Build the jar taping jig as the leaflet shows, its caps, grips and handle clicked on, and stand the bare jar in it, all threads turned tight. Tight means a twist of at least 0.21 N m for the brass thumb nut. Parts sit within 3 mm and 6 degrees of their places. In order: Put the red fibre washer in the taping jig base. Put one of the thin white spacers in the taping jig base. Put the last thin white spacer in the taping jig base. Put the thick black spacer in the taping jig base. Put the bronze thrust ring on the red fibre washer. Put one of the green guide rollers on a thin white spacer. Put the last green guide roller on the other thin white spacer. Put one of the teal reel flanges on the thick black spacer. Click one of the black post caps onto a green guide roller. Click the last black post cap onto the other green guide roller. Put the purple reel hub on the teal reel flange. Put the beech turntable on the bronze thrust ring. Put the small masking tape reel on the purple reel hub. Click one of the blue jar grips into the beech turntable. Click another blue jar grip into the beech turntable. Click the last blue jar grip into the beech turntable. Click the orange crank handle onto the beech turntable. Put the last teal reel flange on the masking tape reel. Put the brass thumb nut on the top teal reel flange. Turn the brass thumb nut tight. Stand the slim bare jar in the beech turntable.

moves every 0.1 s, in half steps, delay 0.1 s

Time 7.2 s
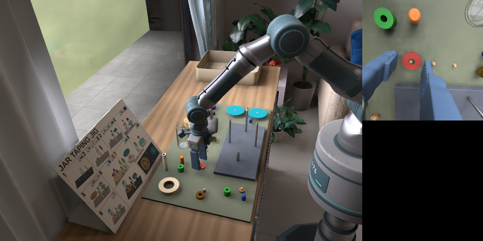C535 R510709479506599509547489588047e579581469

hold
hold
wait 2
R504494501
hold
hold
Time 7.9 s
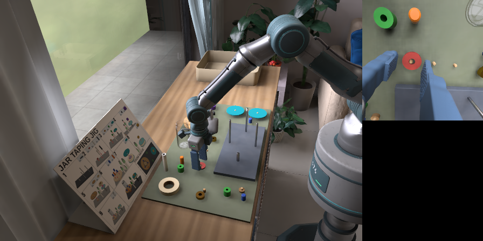C535 R510708479505599509547490588047e579581469

hold
R502508498
R502516498502500500500
R502518498
R501512496
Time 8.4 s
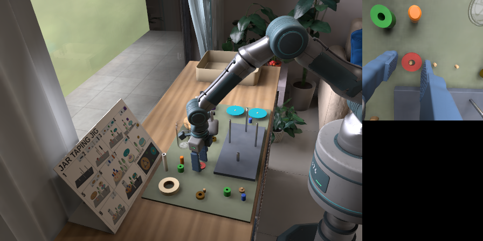C535 R510711479505599510547489588047e578582469

R503506496
hold
hold
R502498500500500500488
hold
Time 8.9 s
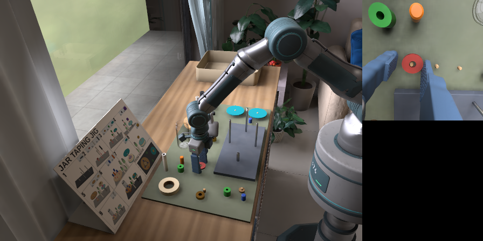C535 R510712478505599510547489587046e577583469

hold
hold
hold
R502504500
hold
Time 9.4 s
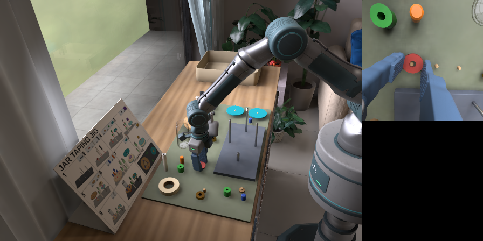C535 R510712478505599509547489588036e577583469

R502502500505500497500
R502500500511500496500
R502498500515500492500
R502496498520502491500
R502496498520502489500
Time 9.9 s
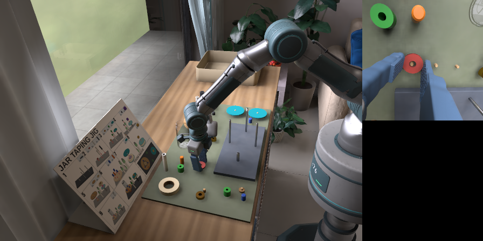C535 R510711478510598519547479586036e576584466

R502496498520500489500
R502494498518500491500
R502494498518500491500
R502496498513500492500
R502496498511500496500
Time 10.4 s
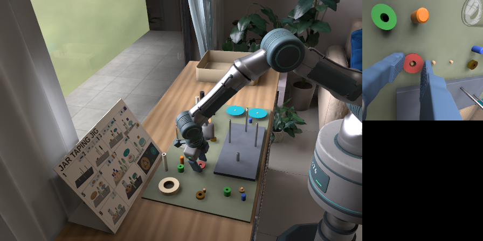C535 R510709478518592533544462581035e573589460

R504498501507500497500
hold
hold
hold
hold
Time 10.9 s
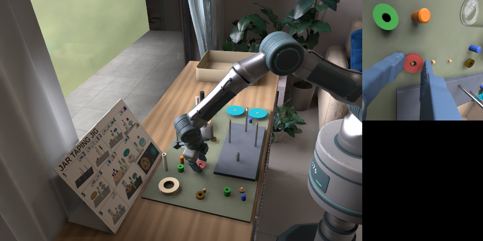C535 R510709477519591536544459580035e572590459

R504498501504500499500
R502498500509500495500
R502498498509500493500
R502498498509500495500
R501498496
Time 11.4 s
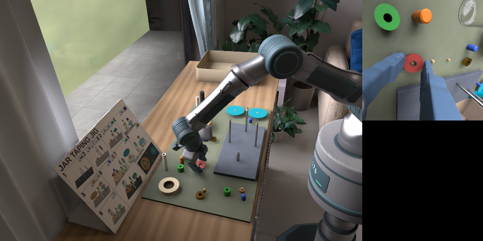C535 R510708477522589541542454578035e571592457

R499498494502500498500
R499498494
R497498491
R499498492
R499498494496500501500
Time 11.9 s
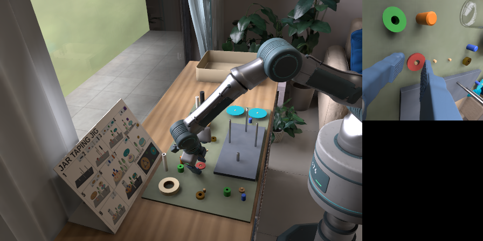C535 R509709475523588542542452577035e570594456

R501500496491500505500
R502502500491500507500
R502500502491500505500
R502500500493500505500
R502498500495500503500
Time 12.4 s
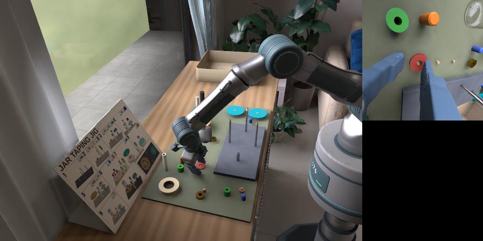C535 R508709475519592535544460581035e572591458

R502494500498500500512
R502490500
R502488500498500502500
R504484503495500503500
R504484503493500505500
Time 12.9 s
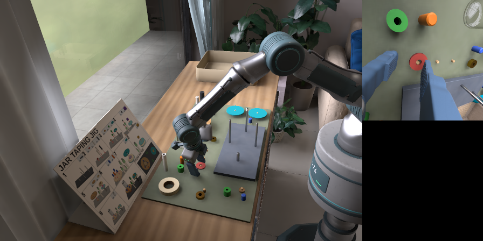C535 R508708475518592534544462581047e572590458

hold
R502496502
R502498500
hold
R504498501498500500500
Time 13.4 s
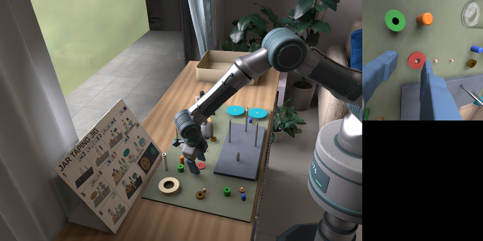C535 R509706475516594531545465582047e574587460

R505502505493500503500
R507504509487500508500
R508508513478500513500
R509512518472500514500
R510516516476500512500
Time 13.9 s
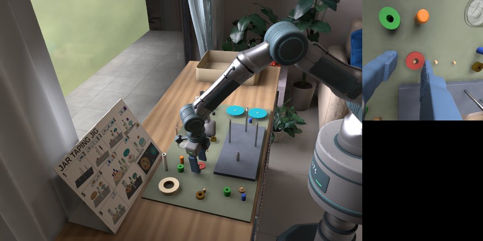C535 R510709478509598517546481586047e577583466

R505518509484500510500
R502516500
R501512494
hold
R500500498
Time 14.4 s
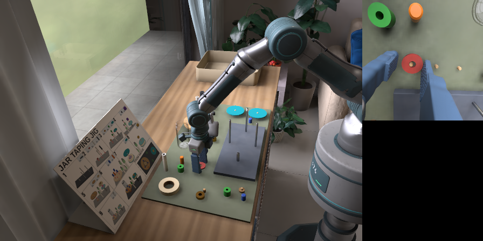C535 R510712478505599510547489588047e577583469

hold
hold
R502500500500502500500
R502500500500502500488
hold
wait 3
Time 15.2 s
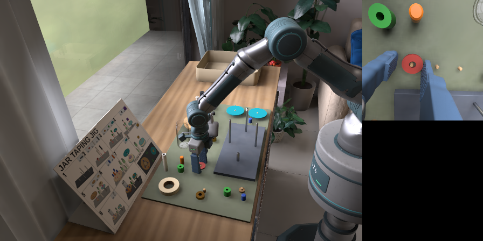C535 R510713478505599509547490587047e577583469

hold
hold
hold
hold
hold
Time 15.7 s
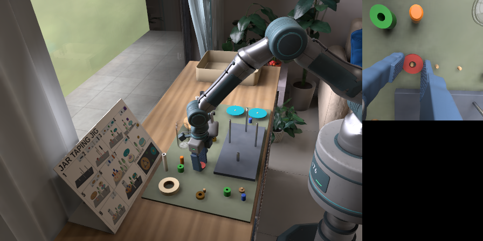C535 R510712478505600509548490587036e577583469

hold
hold
R504504501505500497500
R504502501509500495500
R504500501513500492500
R504500499516500490500
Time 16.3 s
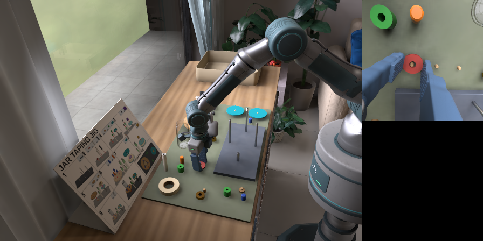C535 R510712478506599512547487587036e577583468

R502498498520500491500
R502498498520500489500
R502498498520500489500
R502498498520500489500
R502500498518500491500
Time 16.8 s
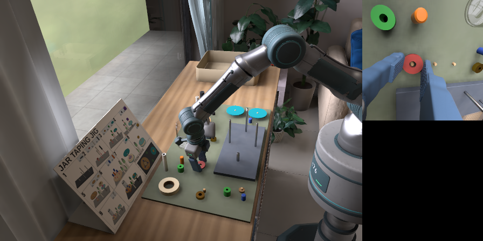C535 R510710478514595526546470584036e574587463

R504500499515500492500
R504502499511500494500
hold
hold
R504506499
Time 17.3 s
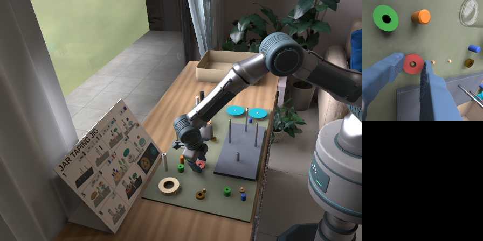C535 R510709478519591536544459580036e572590459

R503506496
R501506494
R500506490
R496506487
R495506483
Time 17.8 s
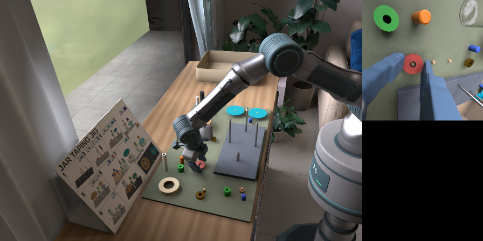C535 R509709477520591537544458580035e572591459

R495506483498500502500
R498508488493500503500
R500510490489498504500
R499510492487498506500
R501510492489500506500
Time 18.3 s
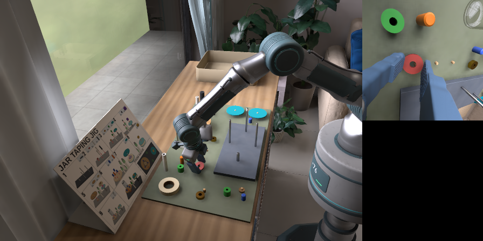C535 R509709476517594531544465582035e572590460

R501508492493500505500
R501504492495500503500
R501500492
R501498494498500500500
R503494496498500500512
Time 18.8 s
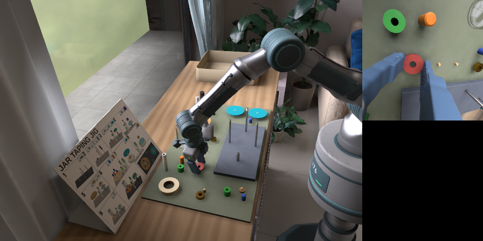C535 R508710475515595527545469584035e573588461

R504490499498500502500
R504486501498500502500
R506482503493500505500
R503482505489500506500
hold
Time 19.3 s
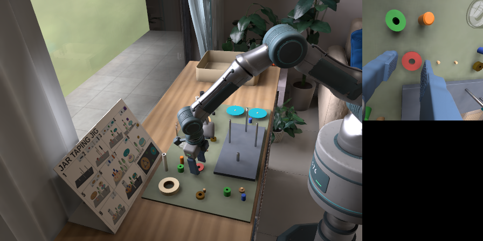C535 R509707475512597522546475585047e576584463

R502496500498500502500
hold
hold
R502484498500514500500
R501472496498530502500
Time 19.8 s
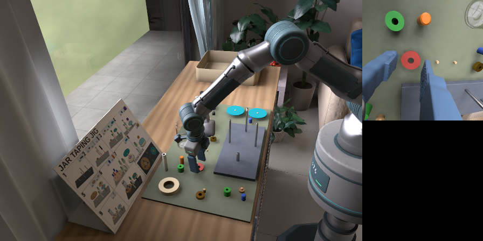C535 R509706475511597521547476585047e577584463

R499474494497546504500
R501482494499558506500
R499490494499564506500
R497492493499564506500
R497494491499564506500
